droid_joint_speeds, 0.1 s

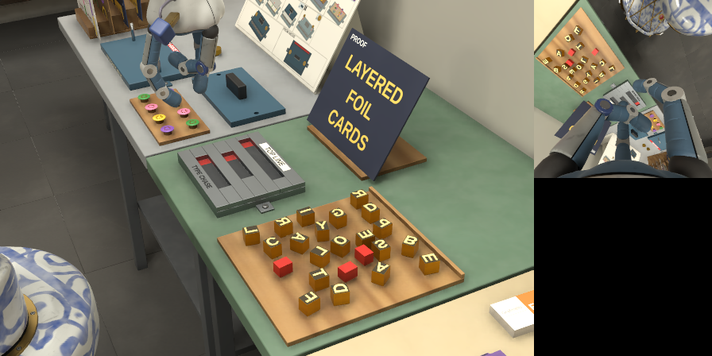R joints -7 -4 -18 110 -1 74 -101, 391 -68 272, 0 0 -100, 0 100 0, 36, tips 0 29 102, 21 13 147, -21 13 147. Torso joints 539. Base. Camera -179 -699 689, 62 56 -54, 65 -76 -4

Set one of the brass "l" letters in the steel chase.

[0.00, 0.00, 0.00, 0.00, 0.00, 0.00, 0.00, 0.75, 0.000, 0.000, 0.000, 0.000, 0.000, 0.000, 0.000, 0.000, 0.000, 0.000, 0.022, 0.020, 0.00]
